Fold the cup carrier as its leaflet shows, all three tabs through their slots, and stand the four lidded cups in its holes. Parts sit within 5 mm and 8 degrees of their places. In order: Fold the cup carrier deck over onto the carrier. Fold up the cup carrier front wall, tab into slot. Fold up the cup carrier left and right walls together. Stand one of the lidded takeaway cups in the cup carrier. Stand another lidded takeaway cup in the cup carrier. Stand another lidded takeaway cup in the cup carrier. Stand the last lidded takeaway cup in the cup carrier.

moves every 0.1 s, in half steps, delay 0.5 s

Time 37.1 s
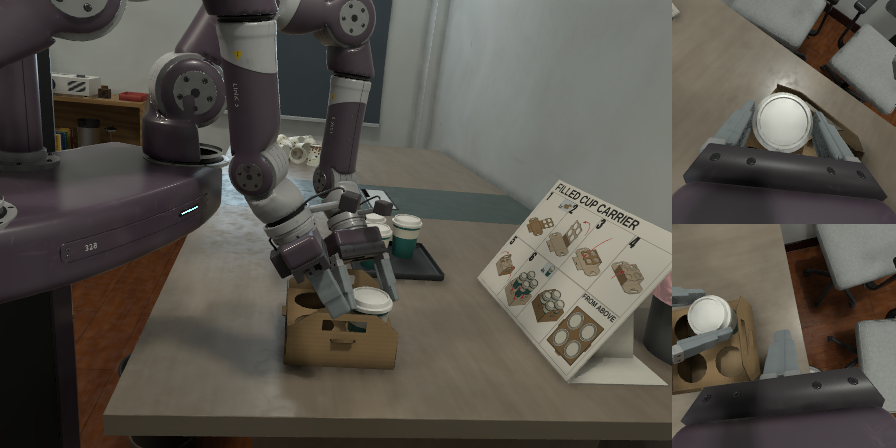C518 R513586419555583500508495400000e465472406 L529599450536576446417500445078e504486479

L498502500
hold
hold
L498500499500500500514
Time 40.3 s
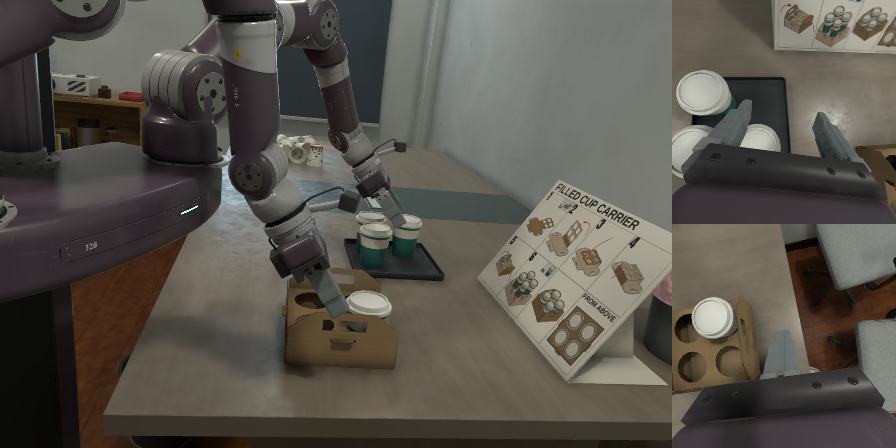C518 R513586419555583500508495400000e465472406 L551587544564577495493499400086e489488512

L503502522502492500500
hold
hold
hold
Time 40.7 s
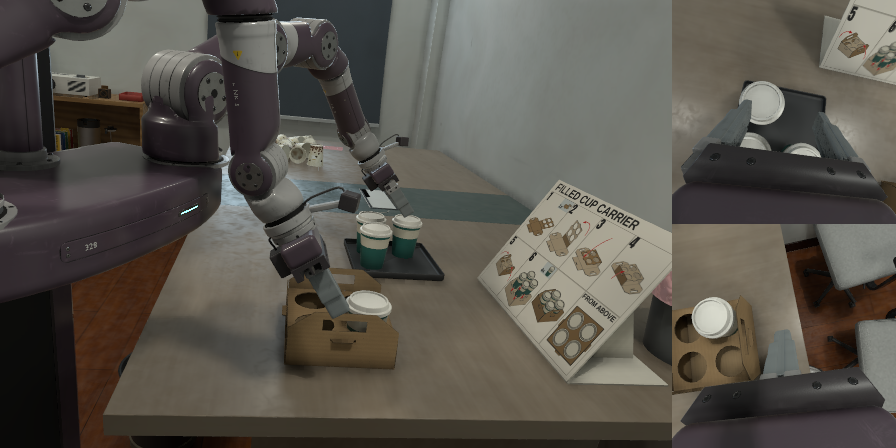C518 R513586419555583500508495400000e465472406 L556587567563577509515499401086e490498517

hold
L506518501500500498507
L515538501
L521552503
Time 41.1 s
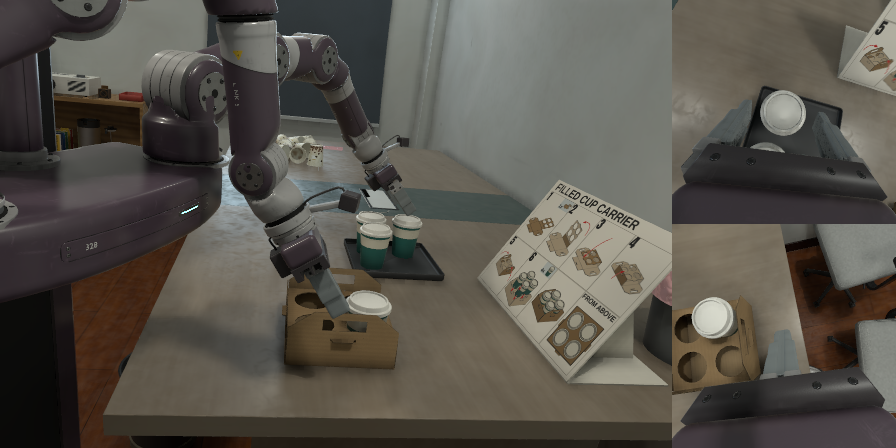C518 R513586419555583500508495400000e465472406 L557588574562577514522500402086e491503519

L523550503
L515530501
L504508499
hold
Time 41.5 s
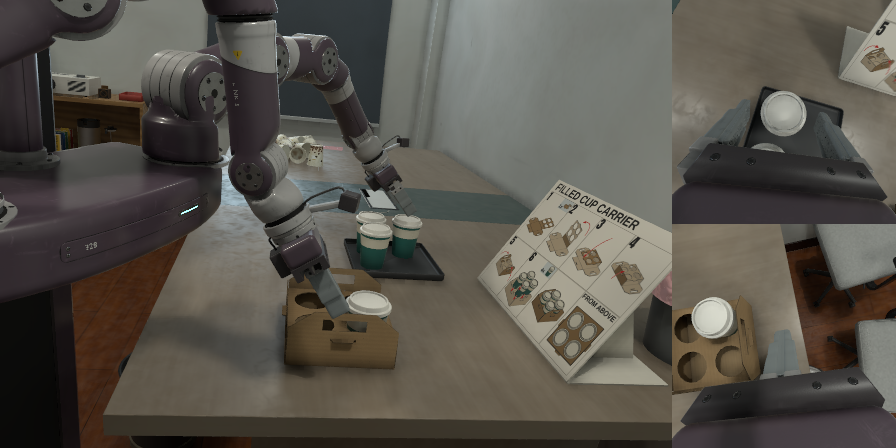C518 R513586419555583500508495400000e465472406 L558590575563577514522500402094e491505519

hold
hold
hold
L498496499500500500482
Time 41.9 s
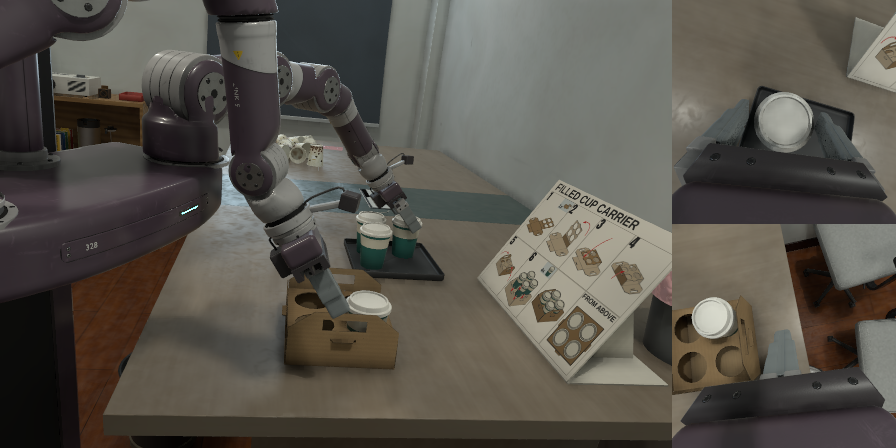C518 R513586419555583500508495400000e465472406 L562600575563577513522499402093e493517519

L498494499
L497492497
L497488497
L498472499
L498454499502500500497
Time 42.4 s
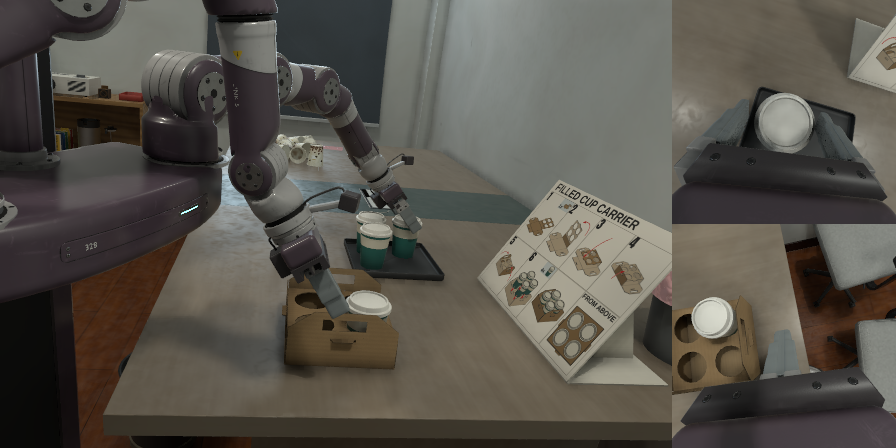C518 R513586419555583500508495400000e465472406 L563599576563576514522499402093e493517519

L497428495
L493408489500502500500
L489396480500504500500
L484402467500508500500
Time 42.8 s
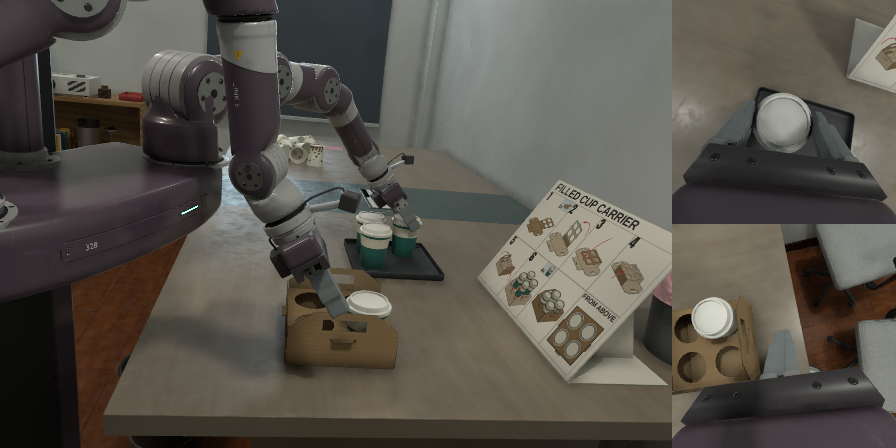C518 R513586419555583500508495400000e465472406 L563599575563577514522499402078e493516519

L474430442498514500500
L465462418498518500500
L459484405500520500500
L458494399498522500500
